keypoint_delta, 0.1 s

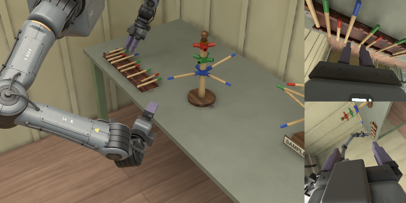R -39 825 1026, 25 18 95, -35 93 -9, 94. L -153 1065 1910, -45 83 -34, 68 8 -73, 27. Base. Camera 1156, -2 59 80, 100 3 0

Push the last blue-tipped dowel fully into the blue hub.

R500500500 L483520513490498503502505512
